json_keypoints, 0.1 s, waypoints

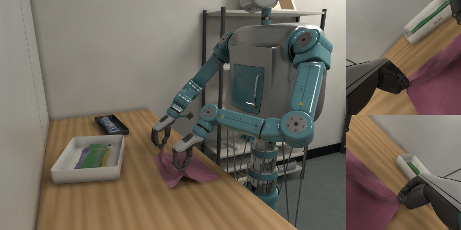R 471 -119 65, 2 0 -100, 100 -2 2, 0, tips 16 46 122, 21 56 125, 4 52 123. L 471 110 65, 2 0 -100, -100 2 -2, 0, tips 15 -45 123, 19 -55 126, 4 -51 124. Base. Camera 832 919 532, -36 -89 -29, -93 38 -2
{"right": {"points": [469.1, -119.5, 185.4, 461.4, -119.1, 65.2, 481.4, -119.6, 65.6], "thumb": [15.6, 45.5, 122.0], "index": [20.9, 56.2, 125.0], "middle": [3.9, 52.4, 123.5]}, "left": {"points": [469.3, 109.5, 185.2, 461.4, 110.1, 65.0, 481.4, 109.6, 65.4], "thumb": [15.4, -44.9, 122.6], "index": [19.3, -54.8, 125.5], "middle": [4.2, -50.9, 123.6]}, "base": [0.0, 0.0, 0.000]}

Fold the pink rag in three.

{"right": {"points": [457.8, -118.7, 194.8, 448.0, -119.0, 74.8, 468.0, -119.4, 74.8], "thumb": [17.6, 63.3, 113.8], "index": [19.8, 39.8, 117.8], "middle": [4.8, 48.3, 121.2]}, "left": {"points": [459.6, 109.3, 194.9, 449.1, 109.9, 75.0, 469.1, 109.5, 74.9], "thumb": [17.7, -64.6, 113.4], "index": [19.6, -36.5, 117.4], "middle": [4.4, -47.7, 121.4]}, "base": [0.0, 0.1, 0.000]}
